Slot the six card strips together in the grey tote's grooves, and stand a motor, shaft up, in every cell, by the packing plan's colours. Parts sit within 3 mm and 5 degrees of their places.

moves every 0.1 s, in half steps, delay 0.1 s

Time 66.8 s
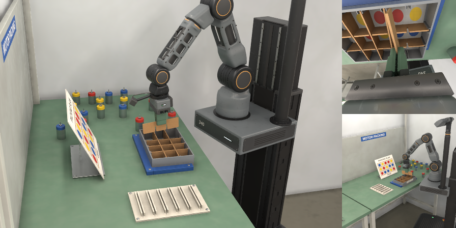C524 R496669610508600502468501595001e544560636

R498518523502512499500
hold
hold
hold
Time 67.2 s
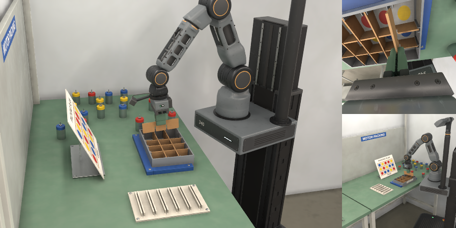C524 R496672614508600502475500597001e543560637

R500504500
R502510499
R502514499
R500516500
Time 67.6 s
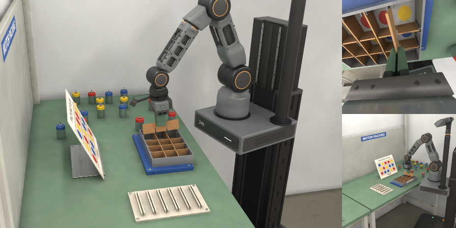C524 R496673614508600502475500597001e542560637

R497512499
R494508499
R497508499499500506500
R500512500496500512500
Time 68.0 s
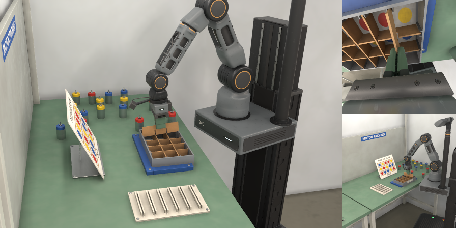C524 R496676614508600502475500597001e540561636

R500520500496500512500
R502526499498500508500
R502532499501500504500
R500536500
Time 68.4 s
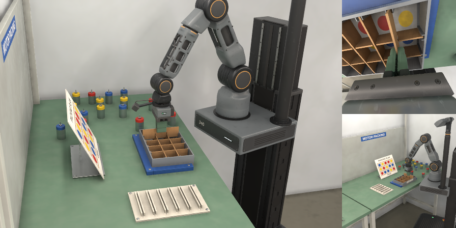C524 R497681614500600500475500597001e540562635

R500530500
R500520500498500501516
R500510500
hold
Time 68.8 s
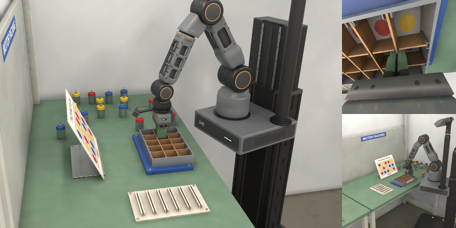C524 R497686614500600500475500597002e535564633

hold
hold
hold
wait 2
R500470500
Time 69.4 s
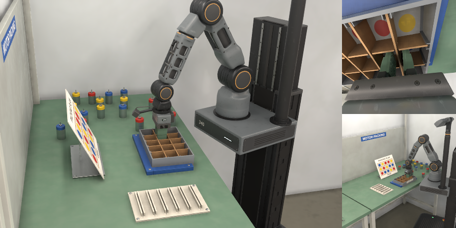C524 R497687614500600500475500597017e535564633

R495440503499500503500
R479424519498502508500
R458428538497504514500
R438446555497504517500
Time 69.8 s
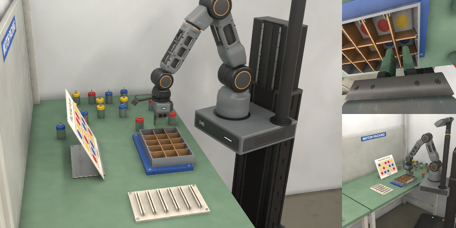C524 R493674617495600498476500597017e543560638

R427468568497502517500
R419486573498504518500
R418494576498504518500
R418498576496504519500
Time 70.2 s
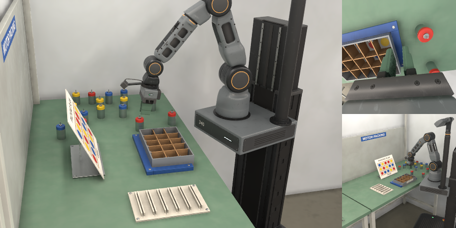C524 R477667632482598496479500598017e545558644

R418500576496504519500
R418502576498504518500
R417502577498504518500
R417500577498504518500
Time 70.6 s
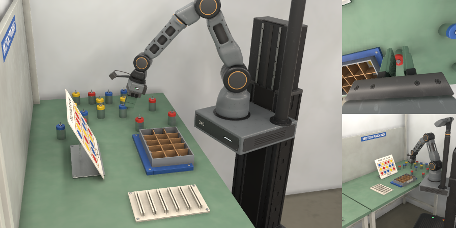C524 R459667648469595494481500598017e537561650

R420500578498504518500
R420500578498504518500
R418500576498504518500
R417500577499504520500
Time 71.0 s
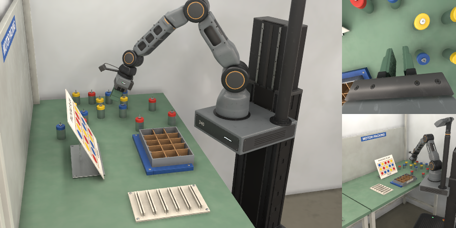C524 R441666665456590493484500599017e528567657

R418500576499504520500
R420500575498504518500
R418500576498504518500
R418500576498504518500
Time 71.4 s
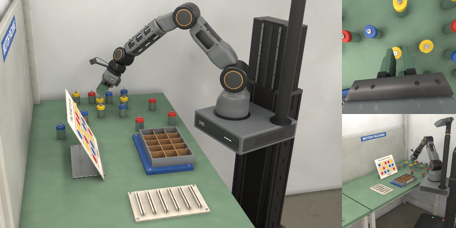C524 R423665682444582493487500599017e518575665

R418500576498504518500
R418500576499504520500
R419500573499504520500
R419500573498504518500
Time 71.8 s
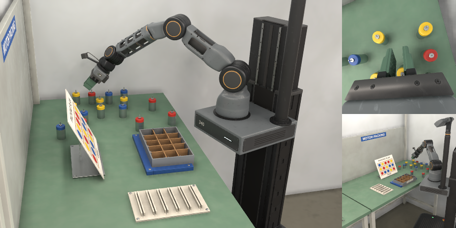C524 R405665699433574493489500599017e510589674

R422502571498504518500
R440510557498504516500
R460518537501504512500
R479514516500502507500
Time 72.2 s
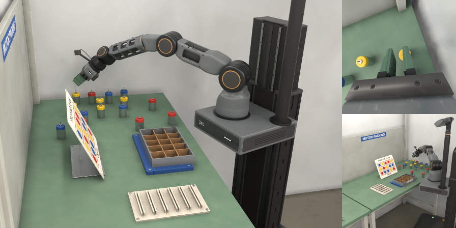C524 R390665713425566494492500600017e502609682

hold
hold
hold
hold
hold
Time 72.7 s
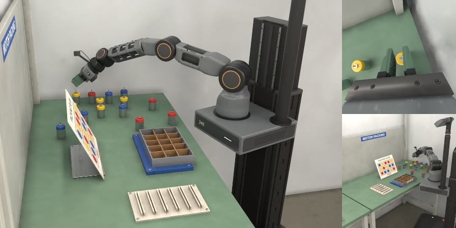C524 R389666714423564494492500600017e501614683

R493516500
R488530501
R492538498
R497532499
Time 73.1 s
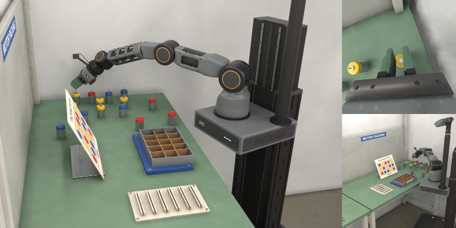C524 R387671714423564494492500600017e500618683

R500520500
hold
hold
R500498500499500498482
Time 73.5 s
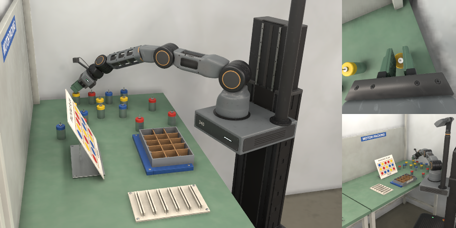C524 R387675714423564494492500600017e500622683

hold
hold
hold
hold
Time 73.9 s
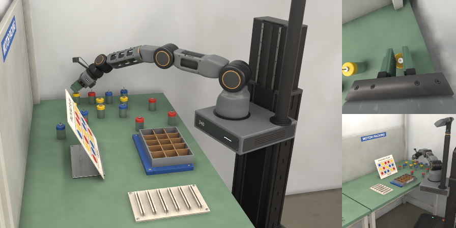C524 R387674714424564494492500600017e500622683

hold
hold
hold
R500470500
R499438498
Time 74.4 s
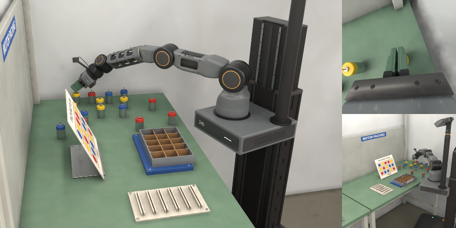C524 R387674714424564494492500600002e500622683

R501406497
R500396493
R501390483
R502394470
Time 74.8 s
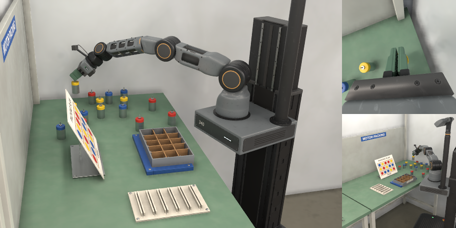C524 R387657713424565494493500600002e501613682

R503408450501500502500
R507424431
R508454411
R509480398
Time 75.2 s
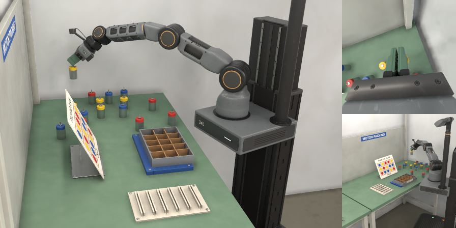C524 R388637703423564494493500600002e505597676

R510496392
R510496392
R512498391
R513500390
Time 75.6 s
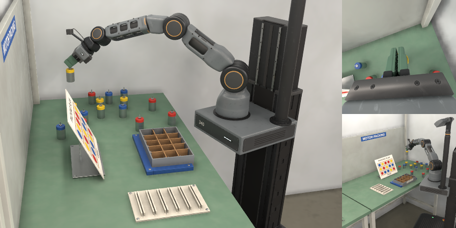C524 R391634679423564495493500600002e509585664

R520498393
R527498396
R536498399
R544498401
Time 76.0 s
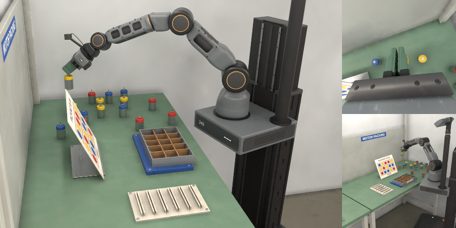C524 R394634658423564495493500600002e514578654

R552498405
R558498411
R560498424
R559498434
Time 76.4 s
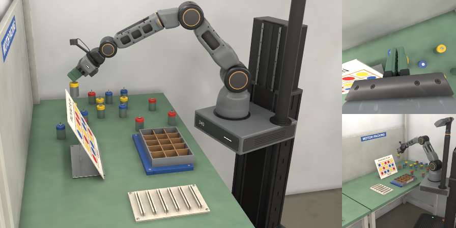C524 R405634637423564495493500600002e522571645

R559500441
R563500446
R569498449
R575498450
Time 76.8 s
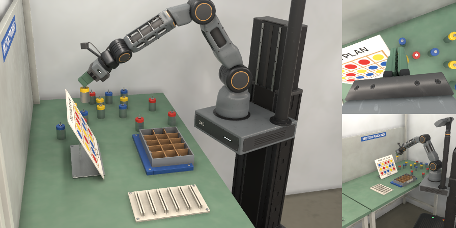C524 R420634621423564495493500600002e531565641

R584500446
R589500443499498498500
R591498442
R592500443500500500500
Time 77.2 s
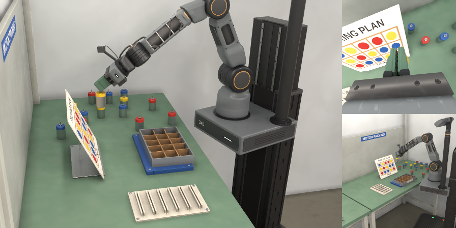C524 R439634609424564494492500600002e543559639

R591500442
R591500442
R594500442
R592500443
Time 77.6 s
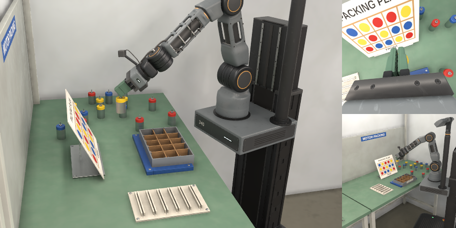C524 R459634597423564494492500600002e555556640

R592500443
R593498445
R595498448
R596500453
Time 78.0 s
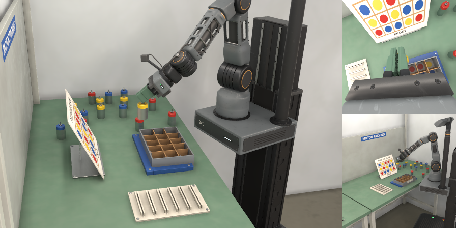C524 R480634584423564494492500600002e563555641

R585500462
R573506473
R550532486
R531562492
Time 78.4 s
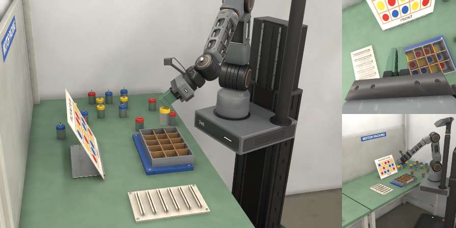C524 R499634576423564493492500600002e566554642

R517588496
R509600499
R506590501
R504566502
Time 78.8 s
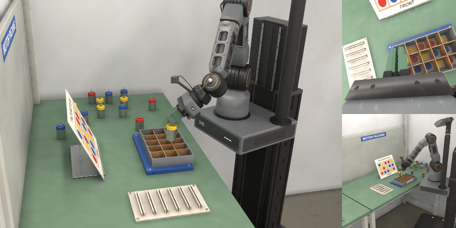C524 R503649575423564494492500600002e562557629

R502534503
hold
R500500500
hold
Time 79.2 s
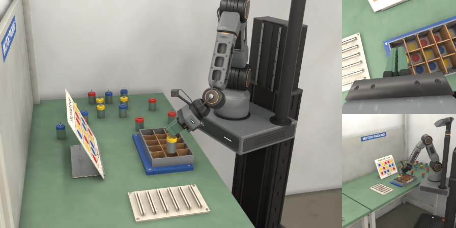C524 R504661575424564494492500600002e559560622

R500500500
R498508501
R499522503
R499532503
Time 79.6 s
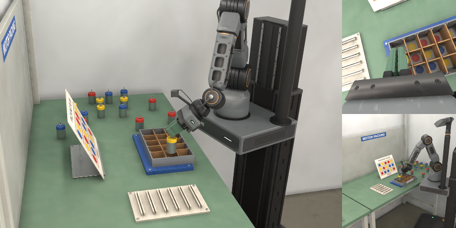C524 R504662575424564494492500600002e559560621

R499536503
R500540500
R500538500
R500526500
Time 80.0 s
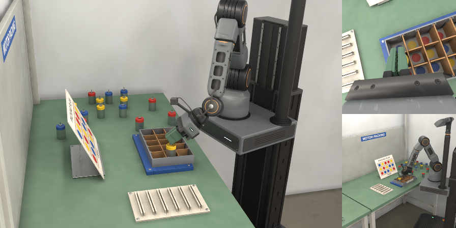C524 R504670575424564494492500600002e556564614

R501514502500502500515
R501506502
hold
hold
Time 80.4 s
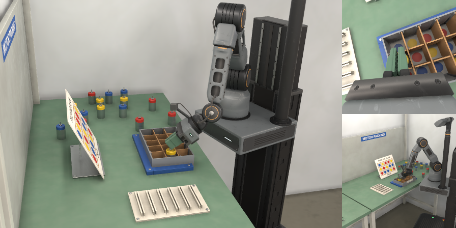C524 R504674575423564494493501600002e555566611

hold
hold
R500500500
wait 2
R498472501504502499500
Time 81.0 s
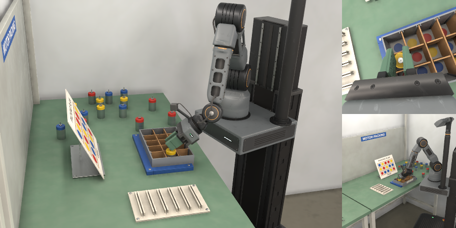C524 R504674575423564494493500600017e555566611

R496446505506504498500
R487448516509508499500
R471470529512512497500
R449486546516516494500
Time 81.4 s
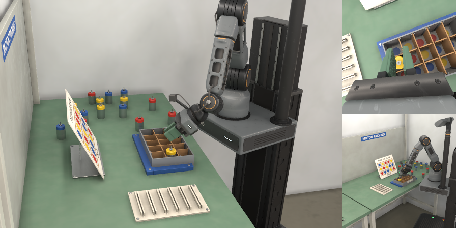C524 R502665578424565502497495600017e557562618

R433496566519518492500
R426502576520518487500
R424502577518518483500
R425500579515518483500
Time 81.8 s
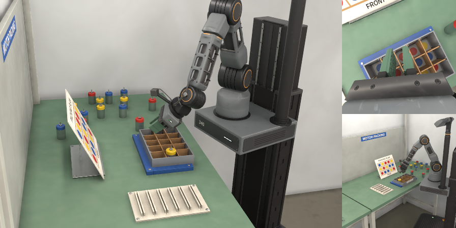C524 R487665592431570521509481598017e551562621

R425500579511516481500
R424502577509514477500
R424504577506512477500
R424502577503510479500
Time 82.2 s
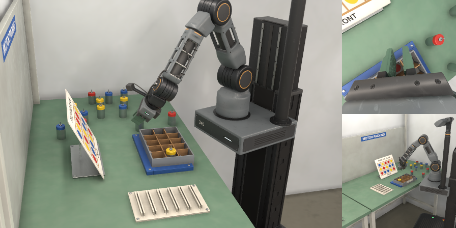C524 R470665609447578534517471594017e542563626

R426502576498506479500
R425502574497504481500
R423502573493504483500
R425502572490500485500
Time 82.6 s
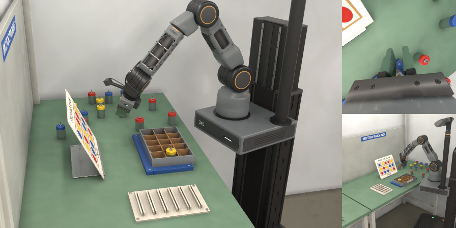C524 R455665624460585535517469594017e531567632

R423500573488498486500
R422500571487496487500
R422502571484494491500
R422502571483492497500
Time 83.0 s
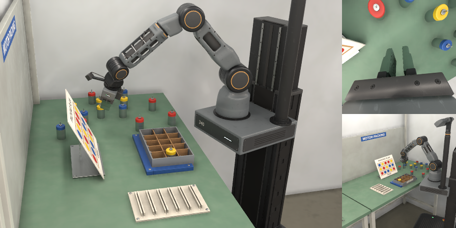C524 R438666640470591527513476596017e521572640

R422500571484492501500
R421500569486490504500
R421502569486488507500
R420500570486488512500
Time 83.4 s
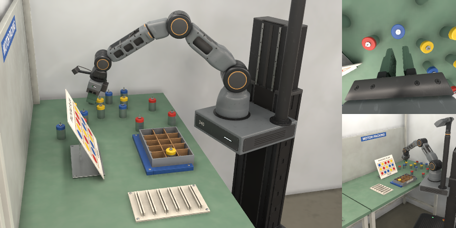C524 R418666657469594512506490599017e511581650

R420500570488488515500
R420500570491486518500
R422500567493486522500
R439508553496490519500
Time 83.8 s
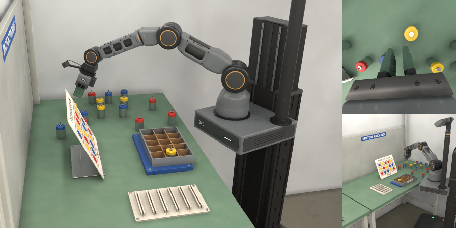C524 R400665673457590500497499600017e502595660

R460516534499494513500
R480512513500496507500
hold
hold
